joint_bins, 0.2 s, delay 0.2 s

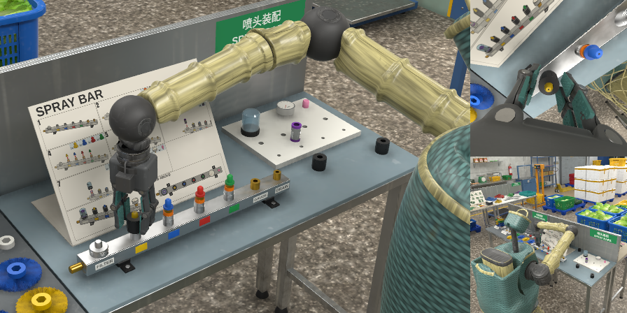R joints 107 0 81 88 -73 -82 151, 642 286 92, 1 0 -100, -91 -42 -1, 41. Torso joints 506. Base. Camera -344 1092 1050, 56 -63 -54, -72 -69 4

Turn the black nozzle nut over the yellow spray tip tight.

124 129 133 128 124 124 74 94 128 128 128 128
